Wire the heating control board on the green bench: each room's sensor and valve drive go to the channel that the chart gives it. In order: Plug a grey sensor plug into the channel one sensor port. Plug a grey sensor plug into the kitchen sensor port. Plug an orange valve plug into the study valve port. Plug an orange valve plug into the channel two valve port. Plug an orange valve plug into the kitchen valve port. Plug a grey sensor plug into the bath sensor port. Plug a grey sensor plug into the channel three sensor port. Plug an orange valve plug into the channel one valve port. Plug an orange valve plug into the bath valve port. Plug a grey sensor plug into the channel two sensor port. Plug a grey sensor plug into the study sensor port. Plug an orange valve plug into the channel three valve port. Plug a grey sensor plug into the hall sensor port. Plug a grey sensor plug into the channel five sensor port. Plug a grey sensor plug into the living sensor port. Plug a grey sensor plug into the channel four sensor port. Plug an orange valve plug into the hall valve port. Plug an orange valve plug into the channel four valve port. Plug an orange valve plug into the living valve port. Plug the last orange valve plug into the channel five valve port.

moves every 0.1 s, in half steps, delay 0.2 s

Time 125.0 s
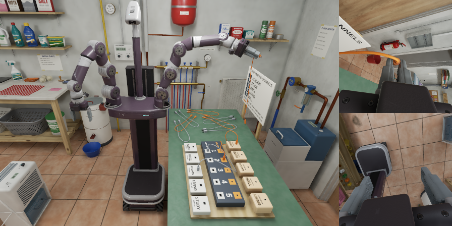C529 R360661510500600500400500500094e385556552 L630560529583533455503416445012e515558562

hold
hold
hold
hold
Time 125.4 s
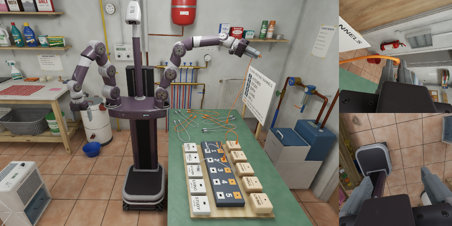C529 R360661510500600500400500500094e385556552 L630560529583533455503416445012e515558562

hold
hold
hold
hold
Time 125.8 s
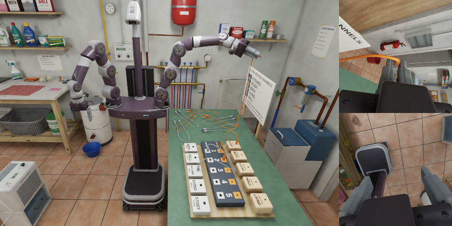C529 R360661510500600500400500500094e385556552 L630560529583533455503416445012e515558562

hold
hold
hold
hold
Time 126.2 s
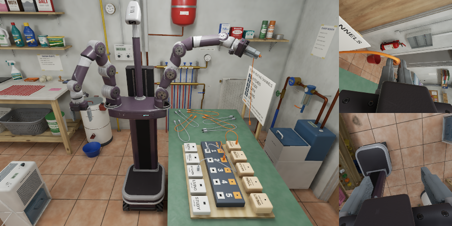C529 R360661510500600500400500500094e385556552 L630560529583533455503416445012e515558562

hold
hold
hold
hold
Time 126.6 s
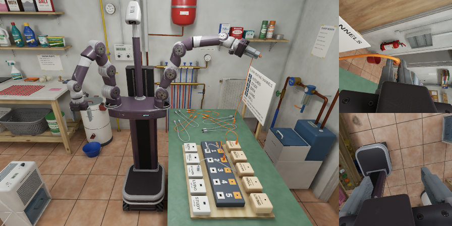C529 R360661510500600500400500500094e385556552 L630560529583533455503416445012e515558562

hold
hold
hold
hold
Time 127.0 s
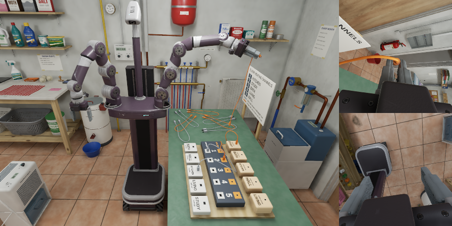C529 R360661510500600500400500500094e385556552 L630560529583533455503416445012e515558562

hold
hold
hold
hold
